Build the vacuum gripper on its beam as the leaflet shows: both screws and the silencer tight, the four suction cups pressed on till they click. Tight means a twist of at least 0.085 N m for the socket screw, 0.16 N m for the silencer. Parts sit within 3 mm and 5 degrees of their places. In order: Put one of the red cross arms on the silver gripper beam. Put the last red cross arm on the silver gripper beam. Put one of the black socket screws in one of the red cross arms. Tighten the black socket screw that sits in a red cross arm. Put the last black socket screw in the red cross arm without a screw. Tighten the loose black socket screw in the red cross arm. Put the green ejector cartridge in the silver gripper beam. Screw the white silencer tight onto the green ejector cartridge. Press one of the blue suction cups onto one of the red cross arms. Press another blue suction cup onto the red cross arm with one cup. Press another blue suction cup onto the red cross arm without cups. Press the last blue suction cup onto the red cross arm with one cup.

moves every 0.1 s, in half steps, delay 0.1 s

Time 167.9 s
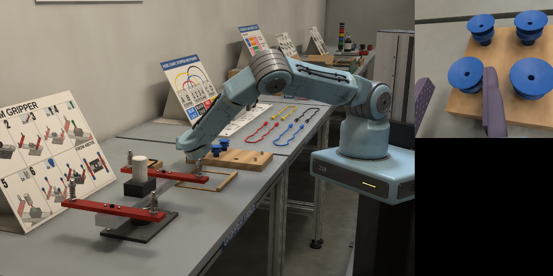C515 R494620687511528595599500489054e538549608

hold
R498500501498500501460
R496500501498500501460
R496498501498500501460
R498500501500500500460
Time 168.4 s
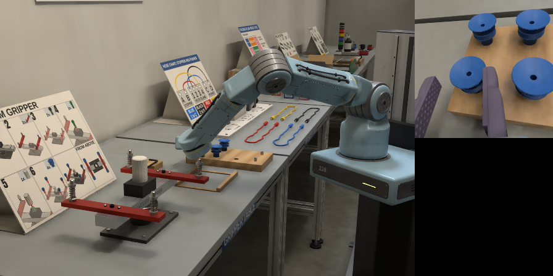C515 R494620687511529595599500489040e538548608

R501500502500500500466
hold
R500500500
hold
hold
R500480500
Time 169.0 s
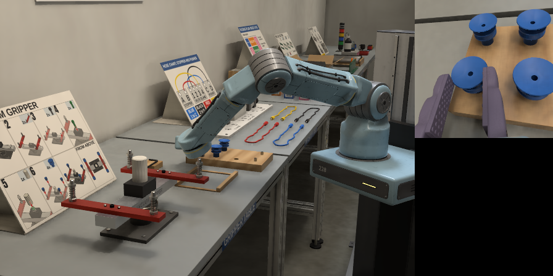C515 R494620687511529595599500489032e538548609

R500458500
R498450497500498500500
R492456489500494500500
R474460472500484500500
R454460452500474500500
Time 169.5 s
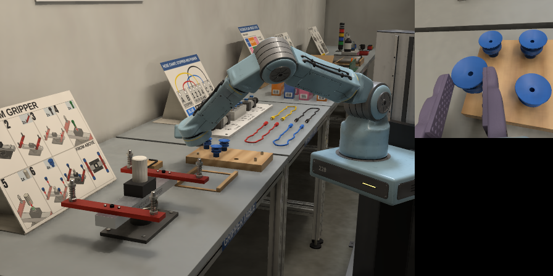C515 R492610685507530595600500492032e541541608

R435460429502462499500
R424462415502452499500
R419464405500448500500
R421466401500448500500
R425468396501448502500
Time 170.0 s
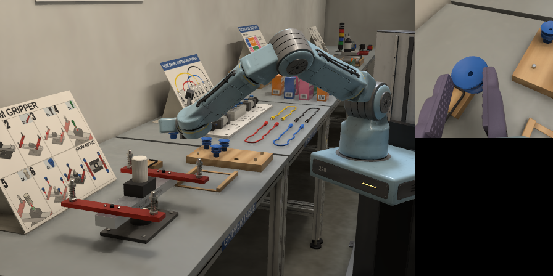C515 R471598661465529589593500537032e552534599

R426472391501448502500
R432476389500448500500
R435478386500448500500
R437480385500448500500
R437482385500448500500
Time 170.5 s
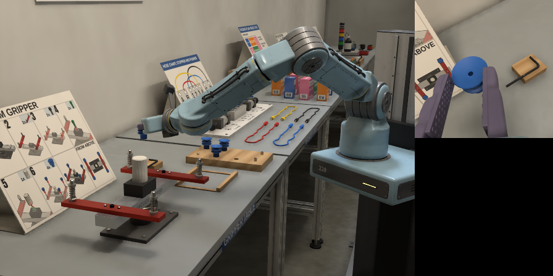C515 R452591630427529562565500576032e558534593

R438480384498446501500e512518479
R440480383498446501500
R447486392500452500500
R453488403500458500500
R460490410500462500500
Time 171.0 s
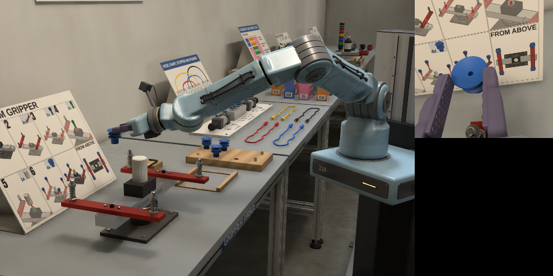C515 R438587603408528527528501596032e560538590

R467494422500466500500e475494524
R471496432499470498500e466478541
R473492433497472500500e462482543
R472496416500464500500e456492548
R468498394500456500500e443504558
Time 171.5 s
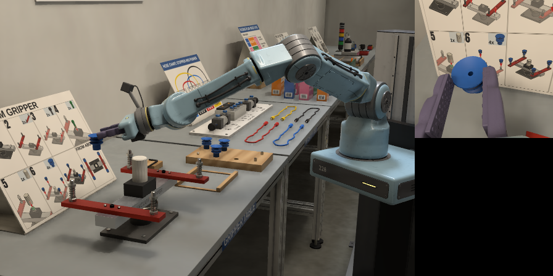C515 R430585582404528498498501600032e554538595

R468500387497454500500e435520563
R472500389497454500500e433540560
R475498399499458498500
R480498423498468501500
R486498451498476501500
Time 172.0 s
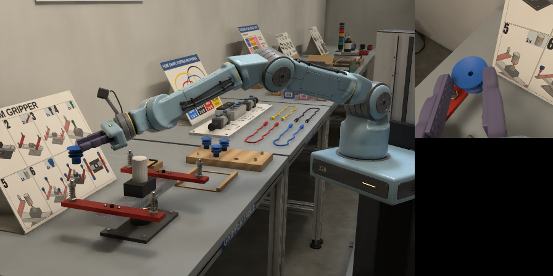C515 R423584553413528461459502591032e539547608

R490500480
R496498498
hold
hold
hold
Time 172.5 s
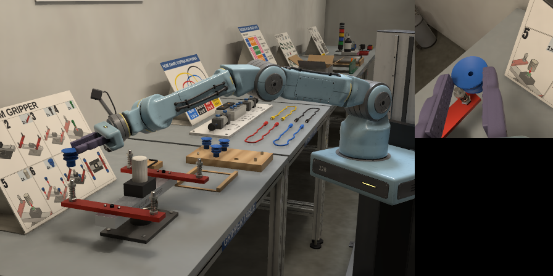C515 R421583548416528454453502588032e534554612

R502502486
R505504474
R509508466
R509506466
R509510468
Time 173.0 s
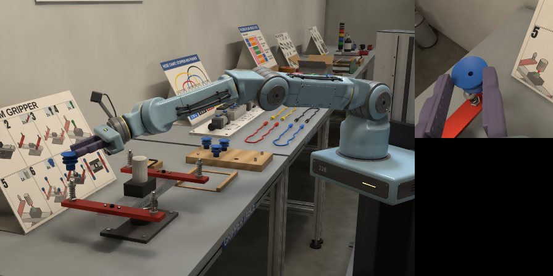C515 R423585542416528454453502588032e536562606

R506516475
R505514486
R502510496
R500504500
hold
